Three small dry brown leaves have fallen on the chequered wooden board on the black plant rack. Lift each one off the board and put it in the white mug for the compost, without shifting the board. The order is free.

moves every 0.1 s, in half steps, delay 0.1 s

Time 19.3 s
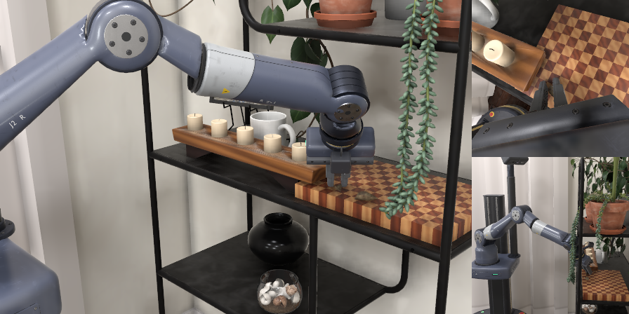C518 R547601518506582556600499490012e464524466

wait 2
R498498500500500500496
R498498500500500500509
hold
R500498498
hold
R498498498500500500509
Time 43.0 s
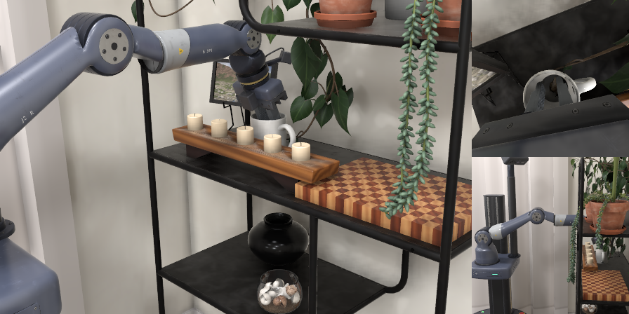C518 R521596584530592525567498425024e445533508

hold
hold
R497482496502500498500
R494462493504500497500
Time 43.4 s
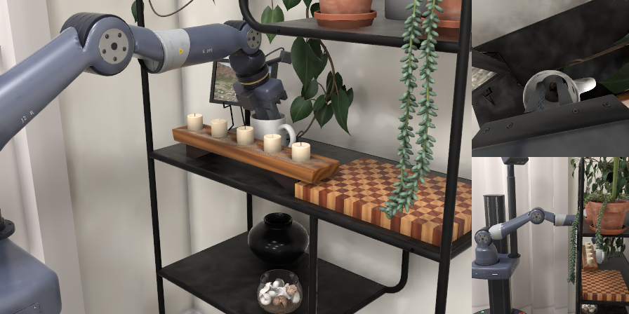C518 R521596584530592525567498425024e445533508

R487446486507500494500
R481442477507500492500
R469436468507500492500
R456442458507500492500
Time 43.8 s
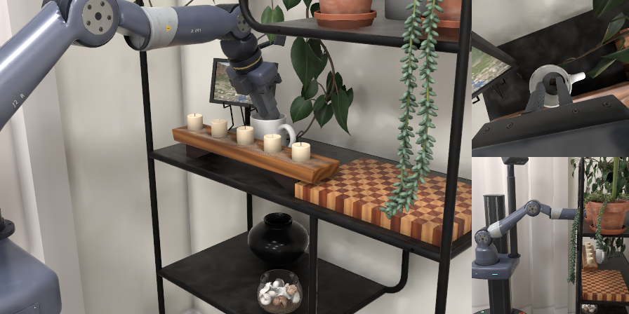C518 R519584581535589529566498425024e441521503

R444450446509500492500
R434458438507500492540
R429466433505500495540
R429476433505500495540
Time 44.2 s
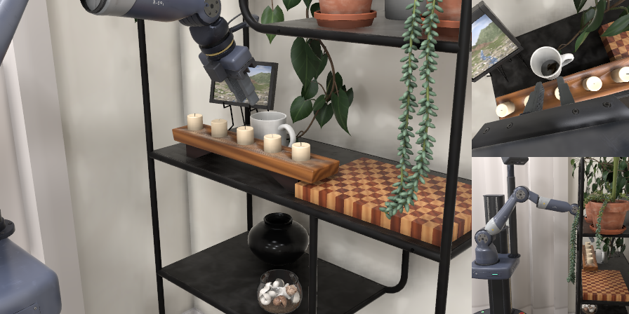C518 R504573568540585534566499425037e425496488

R433482434505500495540
R438486439504500497540
R451490451502500498540
R464494465500500498540
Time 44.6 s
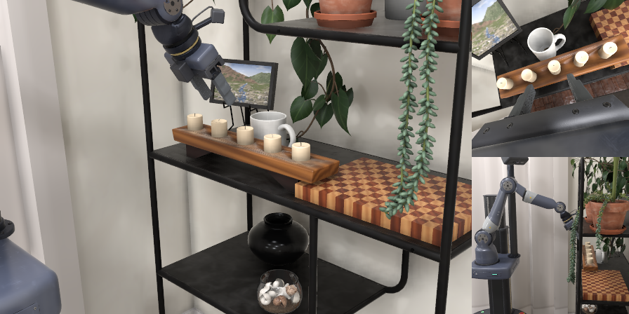C518 R491569555543582537566499425073e413485476

R481498479500500500537
hold
hold
hold
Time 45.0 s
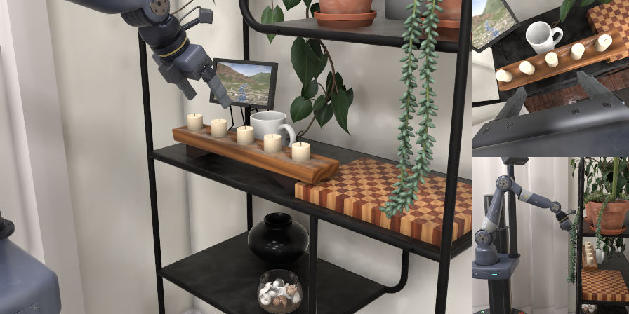C518 R489569553543582537566499425104e411484474

R498498498
hold
hold
hold
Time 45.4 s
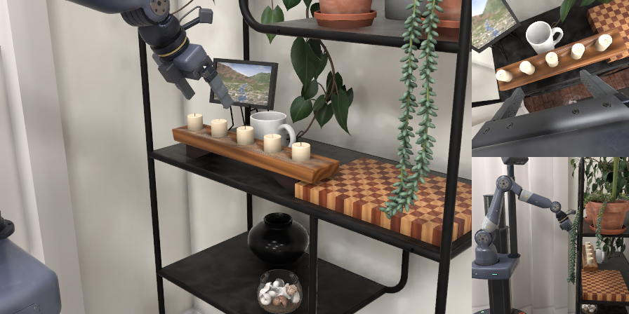C518 R489569553543582537566499425110e411484474

hold
hold
hold
hold
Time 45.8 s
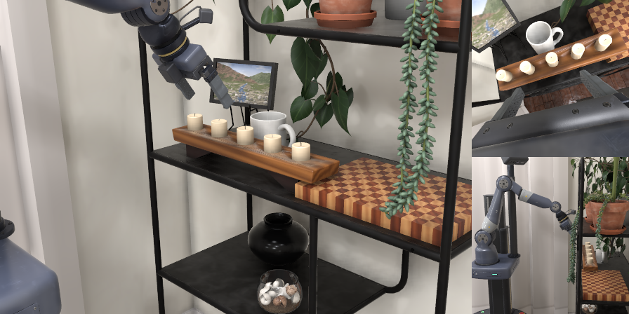C518 R489569553543582537566499425110e411484474

done
